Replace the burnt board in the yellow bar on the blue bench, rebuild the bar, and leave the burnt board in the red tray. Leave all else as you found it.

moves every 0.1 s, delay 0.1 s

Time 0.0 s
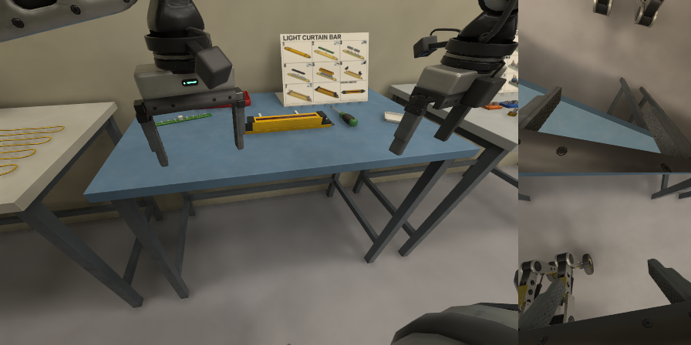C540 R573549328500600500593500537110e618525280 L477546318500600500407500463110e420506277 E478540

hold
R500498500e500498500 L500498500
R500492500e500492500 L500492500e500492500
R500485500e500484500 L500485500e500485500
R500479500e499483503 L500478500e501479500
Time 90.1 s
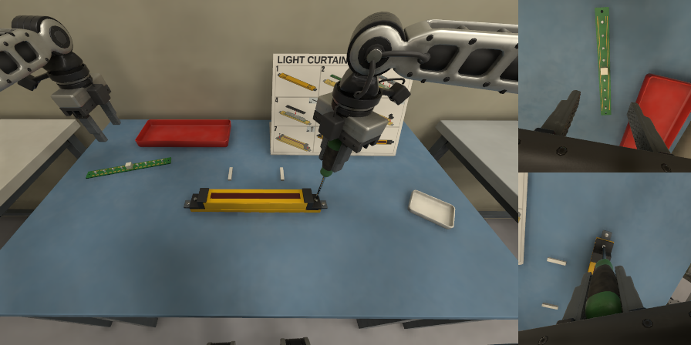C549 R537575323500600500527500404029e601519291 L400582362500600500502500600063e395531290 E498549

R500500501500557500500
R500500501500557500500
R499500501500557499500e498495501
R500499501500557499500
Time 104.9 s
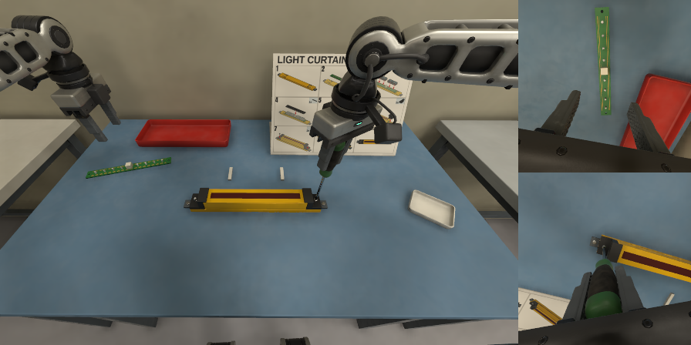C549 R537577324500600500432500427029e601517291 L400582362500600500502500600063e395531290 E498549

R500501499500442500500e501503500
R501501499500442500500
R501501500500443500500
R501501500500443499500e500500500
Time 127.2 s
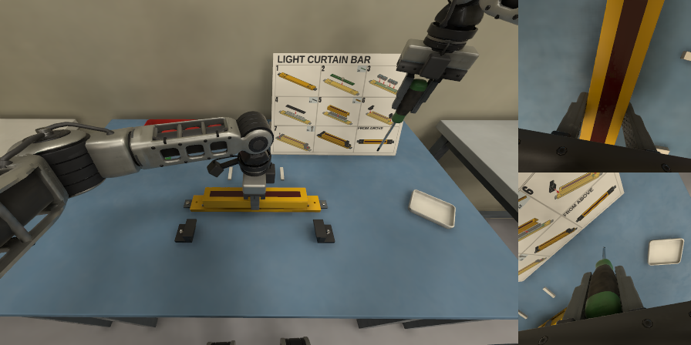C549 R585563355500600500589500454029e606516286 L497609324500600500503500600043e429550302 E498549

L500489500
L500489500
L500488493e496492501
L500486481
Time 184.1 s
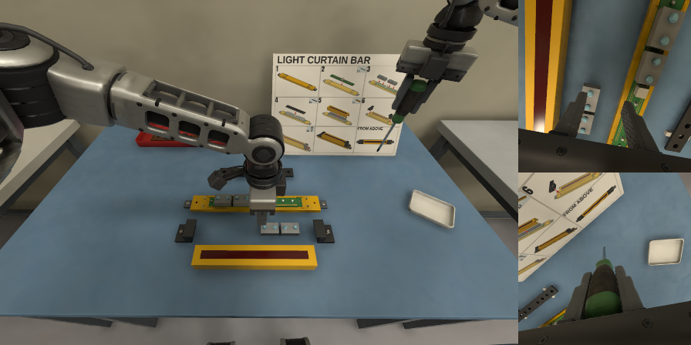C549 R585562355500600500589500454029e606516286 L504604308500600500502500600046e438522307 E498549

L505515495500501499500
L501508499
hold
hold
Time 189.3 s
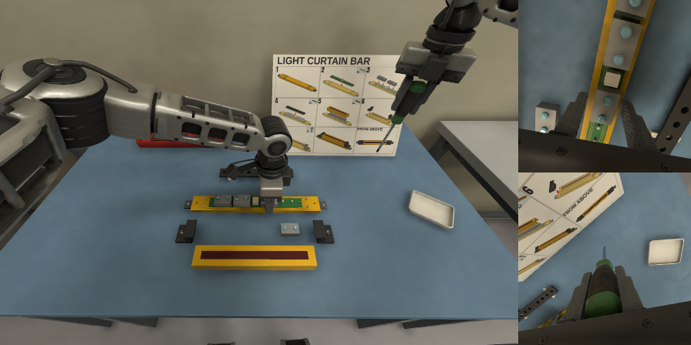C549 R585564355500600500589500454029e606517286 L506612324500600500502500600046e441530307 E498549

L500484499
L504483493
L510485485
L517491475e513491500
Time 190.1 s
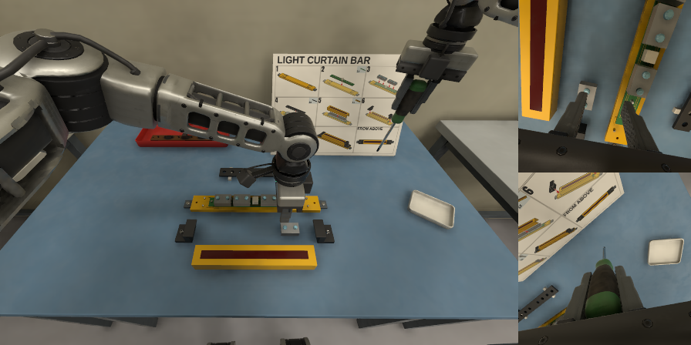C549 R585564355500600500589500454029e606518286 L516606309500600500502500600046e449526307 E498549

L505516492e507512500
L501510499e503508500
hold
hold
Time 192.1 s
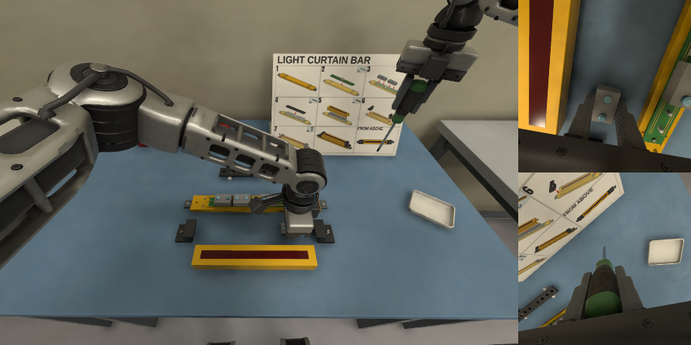C549 R585563355500600500589500454029e606517286 L518616305499600500502500600027e453532306 E498549

L500490500
L500486501
L500481505
L500478512
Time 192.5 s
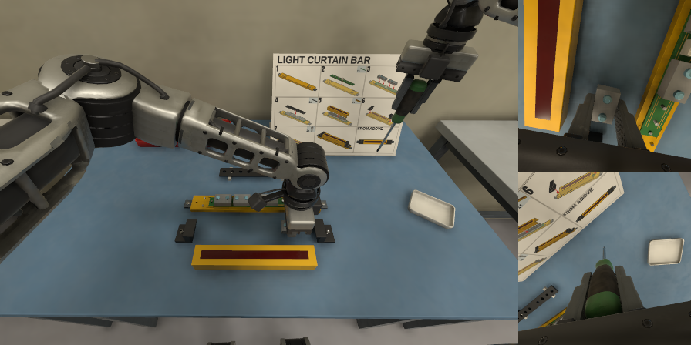C549 R585563355500600500589500454029e606517286 L518611306500600500502500600027e451528307 E498549

L500483526e498492500
L500493537e502499500
L500500537e504505500
L500504530e505507500
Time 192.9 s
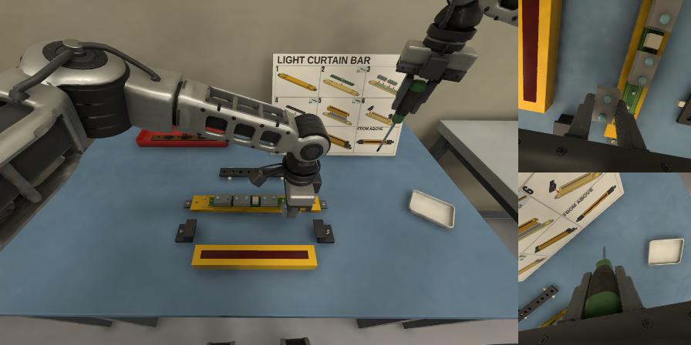C549 R585564355500600500589500454029e606517286 L519606318499600499502501600027e452528306 E498549

L500507517e505505500
L500508505e503504500
L500506500
L500505500
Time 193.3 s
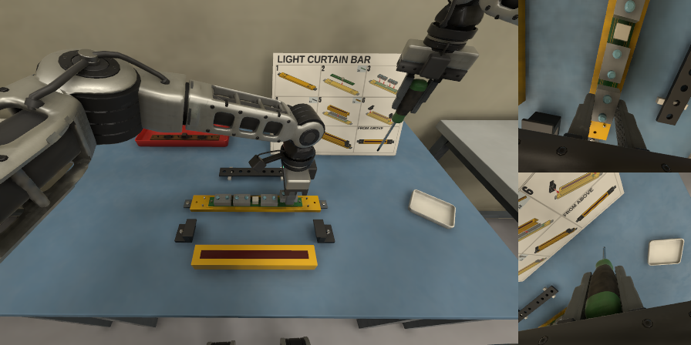C549 R585562355500600500589500454029e606516286 L519607324499600500502500600027e453529306 E498549

hold
hold
hold
hold
L500501500500501499500
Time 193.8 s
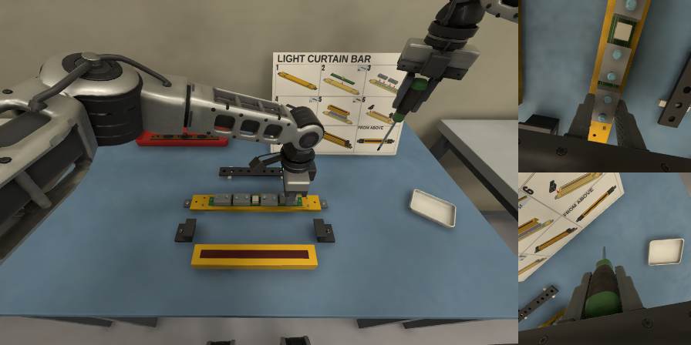C549 R585562355500600500589500454029e606516286 L519608324500600500502500600027e453529306 E498549

L500502500
L500504500
L500505500
L500505500
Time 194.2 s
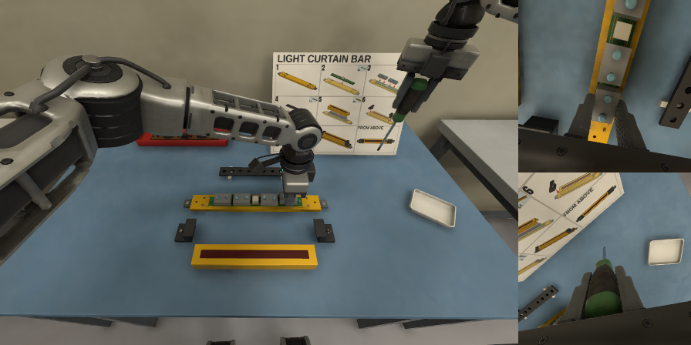C549 R585562355500600500589500454029e606516286 L519610324500600500503500600027e453530306 E498549

L500505500
L500504500
L500502500
hold
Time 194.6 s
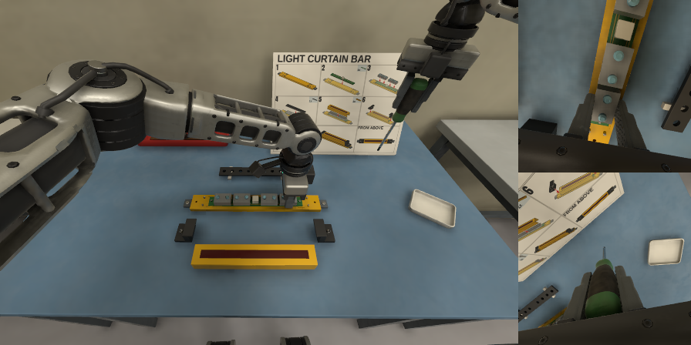C549 R585562355500600500589500454029e606516286 L519611324500600500503500600027e453531306 E498549

hold
L500501500500500500519
hold
hold
hold
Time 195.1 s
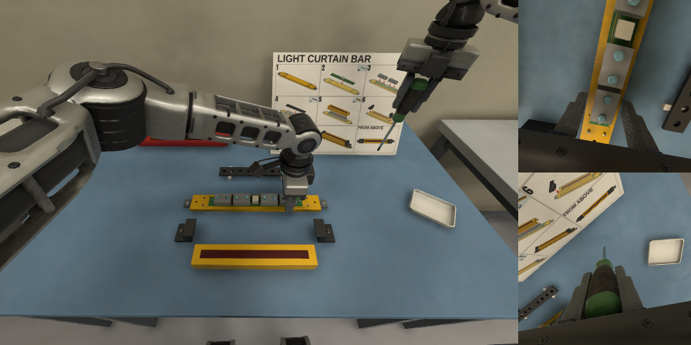C549 R585562355500600500589500454029e606516286 L519612324500600500503500600046e453531306 E498549

L500498500
L500494500
L500489500
L500485500
L497484504
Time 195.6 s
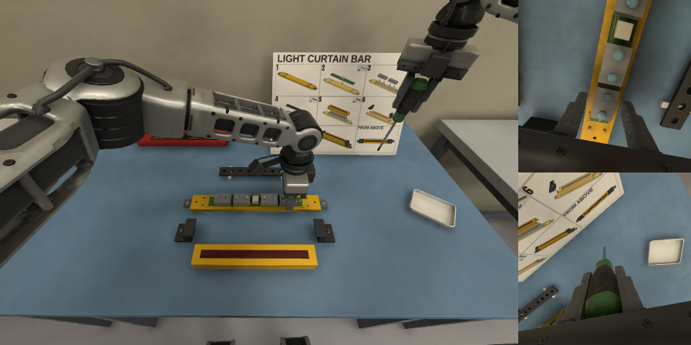C549 R585562355500600500589500454029e606516286 L519607324500600500503500600046e453529306 E498549

L491484512
L483488522
L476494531
L472499536500500500503e487502501
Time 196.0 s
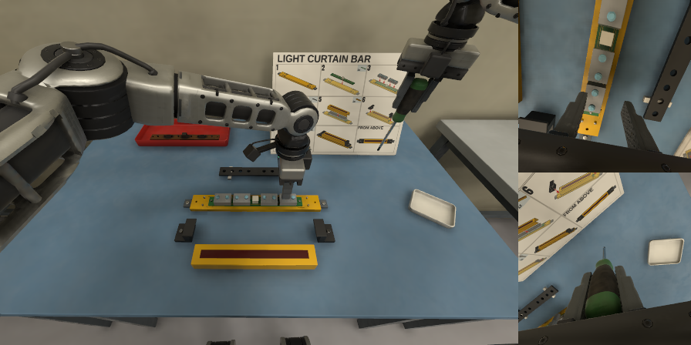C549 R585562355500600500589500454029e606516286 L514602331500600500503500600046e448527307 E498549

L471501538e490501501
L472505536
L474511533
L481517524500499500500
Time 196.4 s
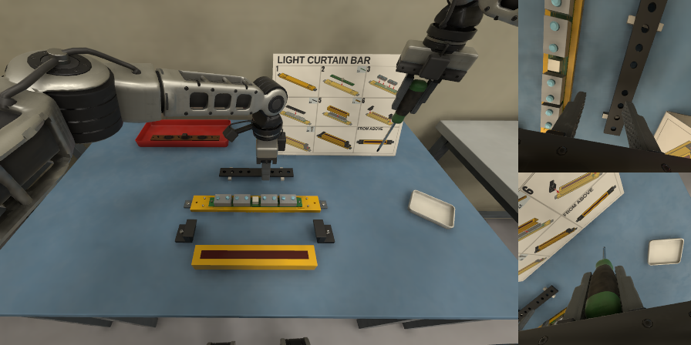C549 R585563355500600500589500454029e606517286 L502605347500600500503500600049e445531307 E498549

L491520512
L499517503
L501508500
L500502500
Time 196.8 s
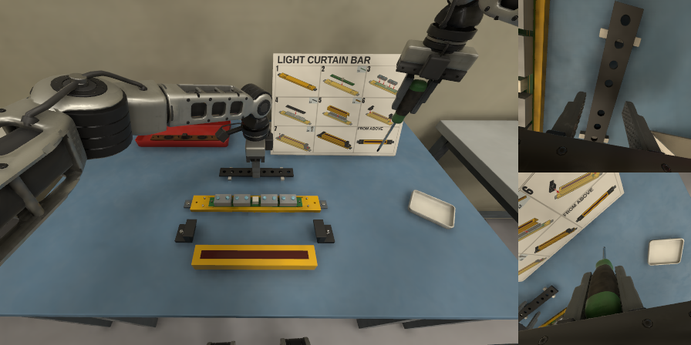C549 R585563355500600500589500454029e606517286 L498612352500600500502500600049e446536307 E498549

hold
hold
L500505500
L500510500
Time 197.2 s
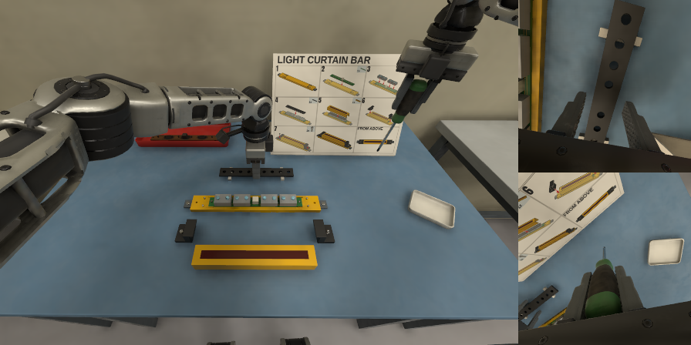C549 R585563355500600500589500454029e606517286 L498613352500600500502500600049e446536307 E498549

L500511499
L499507500
L499503500
L500501500
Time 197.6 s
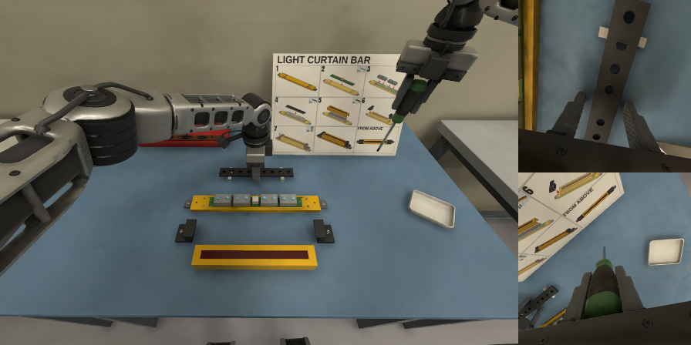C549 R585563355500600500589500454029e606517286 L498616352500600500502500600049e446538306 E498549

L500500500500500501460
L500500500500500501460
L500500500500500500463
hold
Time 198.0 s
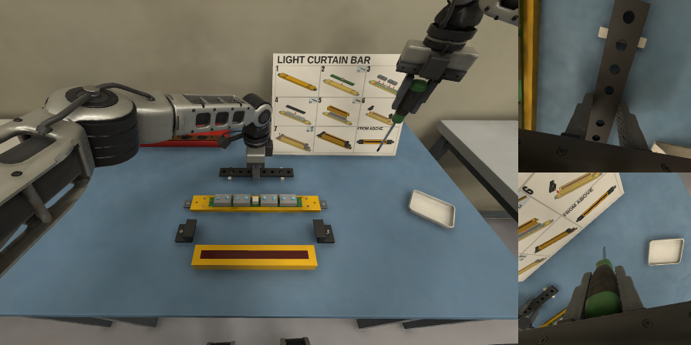C549 R585563355500600500589500454029e606517286 L498616352500600500502500600031e447538306 E498549

hold
L500498500
L500495500
L500492500
L500488500
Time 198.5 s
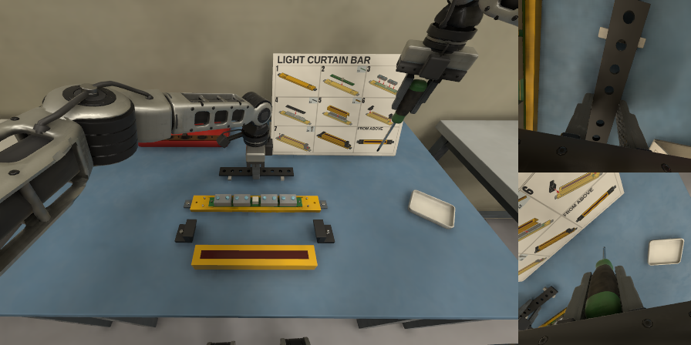C549 R585563355500600500589500454029e606517286 L498614352500600500502500600031e446537306 E498549

L500480498e494484501
L500474493
L500478480
L500486465
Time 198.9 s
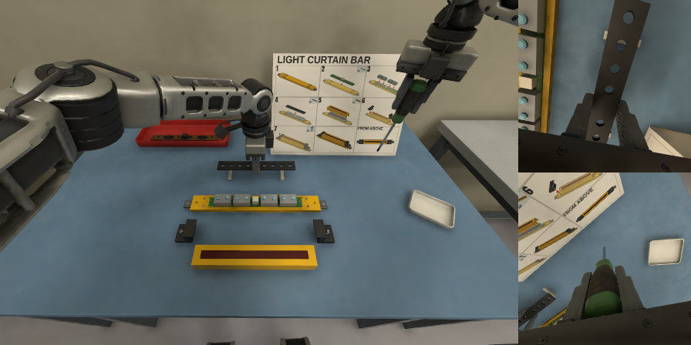C549 R585563355500600500589500454029e606517286 L498605346500600500502500600031e442530307 E498549

L499494456e476485498
L499499454e481489498
L500502459e487492498
L500504467
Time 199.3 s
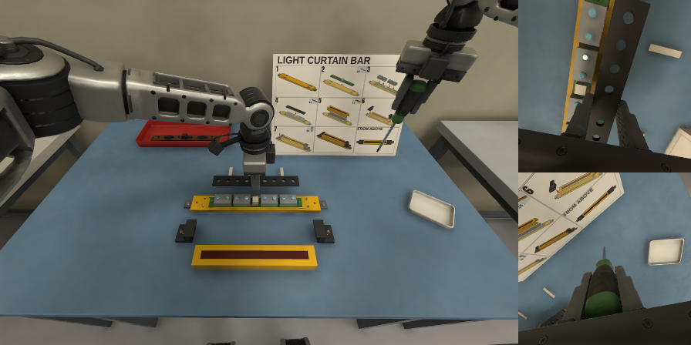C549 R585563355500600500589500454029e606517286 L497604329500600500502500600031e433525307 E498549

L500507481
L500509493
L500508499
L500505501
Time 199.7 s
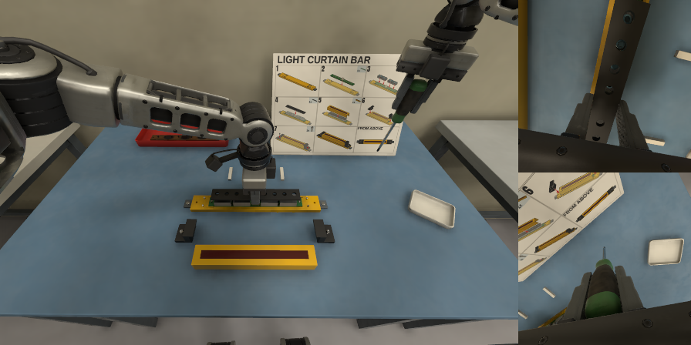C549 R585563355500600500589500454029e606517286 L497607324500600500502500600031e432526306 E498549

hold
hold
L500500500
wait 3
L499501500
L499503500
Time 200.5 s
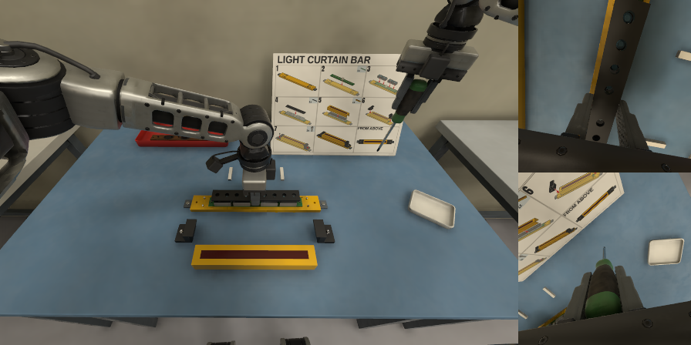C549 R585563355500600500589500454029e606517286 L497608324500600500502500600031e432526306 E498549

L500504500
L500504500
L500504500
L500504500
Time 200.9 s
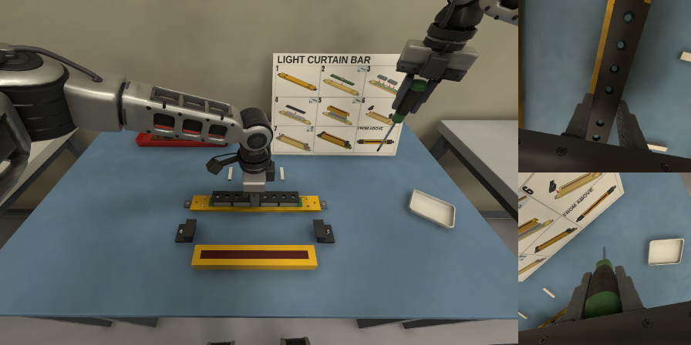C549 R585563355500600500589500454029e606517286 L497609325500600500502500600031e432528306 E498549

L500503499
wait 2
L500501500
hold
L500501500500500500519
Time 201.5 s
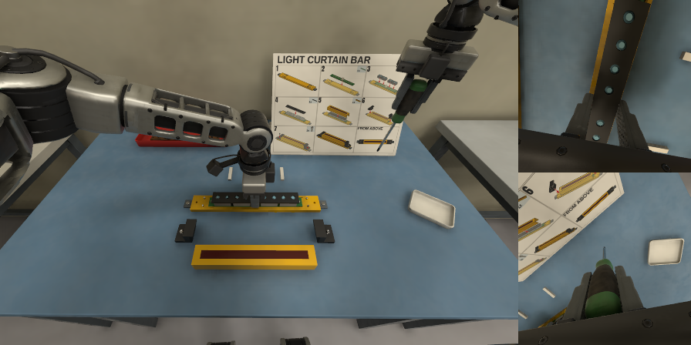C549 R585563355500600500589500454029e606517286 L497610324500600500502500600031e433528307 E498549

hold
hold
hold
L500499500
L500497500
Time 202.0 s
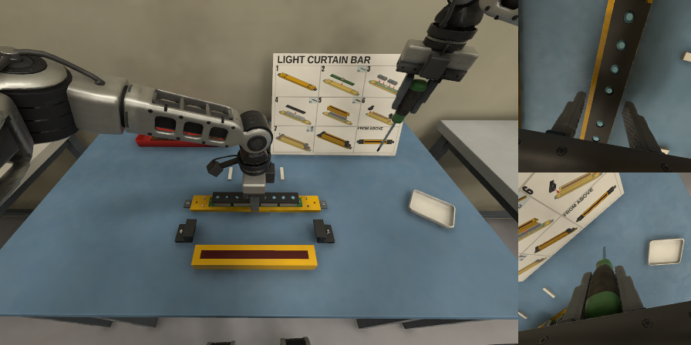C549 R585563355500600500589500454029e606517286 L497610324500600500502500600050e433528307 E498549

L500495500
L500492500
L500488500
L500479498
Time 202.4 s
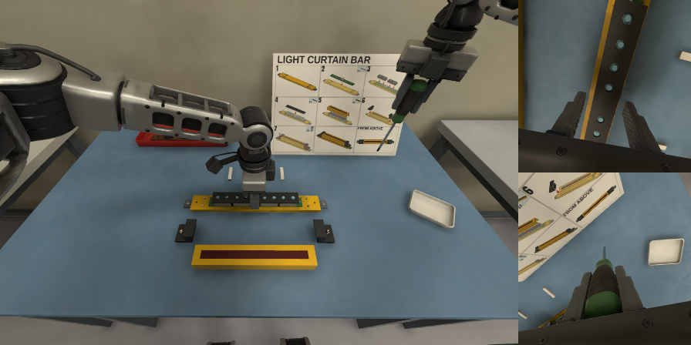C549 R585563355500600500589500454029e606517286 L497607324500600500502500600050e432526306 E498549

L501472494500500500504
L505477480e497482498
L507487465500500500503e502486499
L509494456e505491500
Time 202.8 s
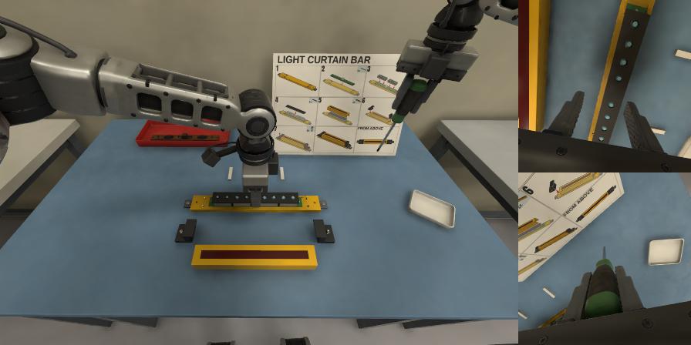C549 R585563355500600500589500454029e606517286 L499598313500600500502500600057e431520306 E498549

L510498453500500500503e508493500
L511500452
L510501454
L508500463
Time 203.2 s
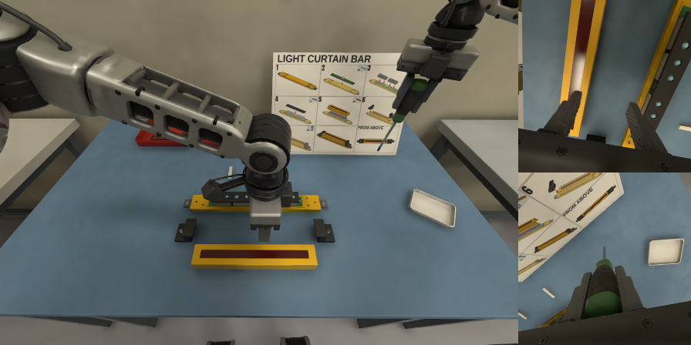C549 R585562355500600500589500454029e606516286 L503597293500600501502499600060e436517306 E498549

L505500473
L503500486
L501500495499501500503
hold
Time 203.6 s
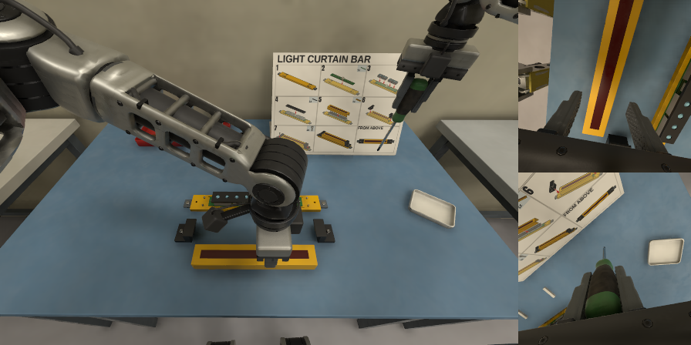C549 R585562355500600500589500454029e606516286 L504597288500600500503500600061e439517306 E498549

hold
hold
hold
L488510500
L478520501
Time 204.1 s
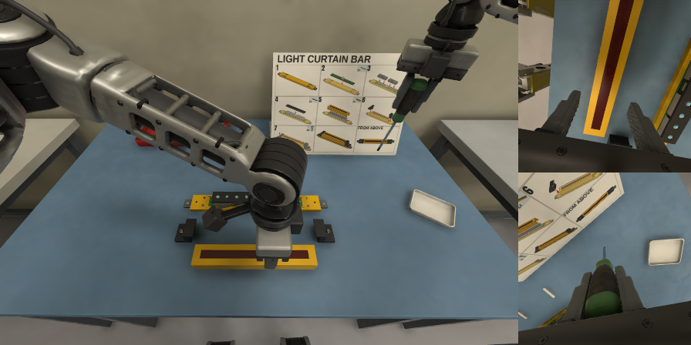C549 R585563355500600500589500454029e606516286 L504597288500600500503500600063e437518306 E498549

L481524500500499500500
L490522500e495508501
L496513500
L499504500
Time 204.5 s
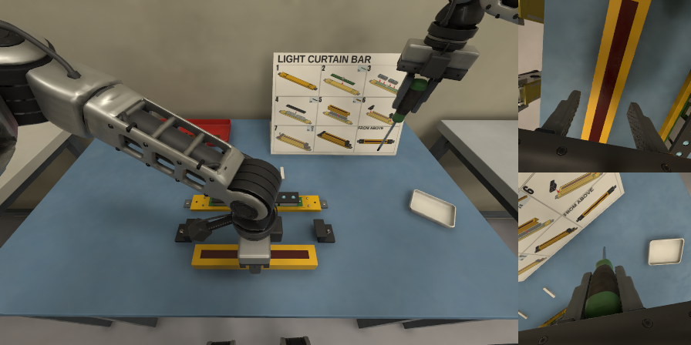C549 R585563355500600500589500454029e606517286 L497607288500600500502500600063e433522306 E498549

hold
hold
L500506500
L500512500
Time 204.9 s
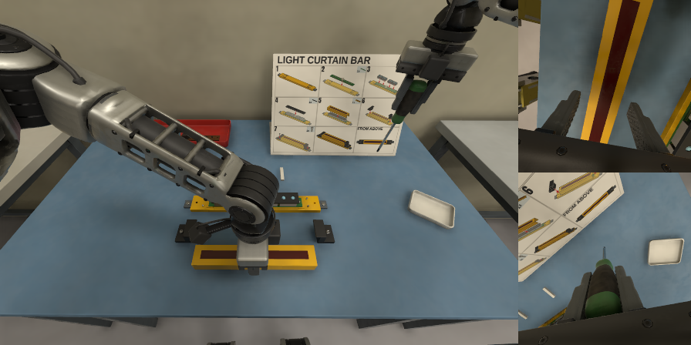C549 R585563355500600500589500454029e606517286 L497608288500600500502500600063e434523306 E498549

L500515500
L500514500
L500512500
L500508500
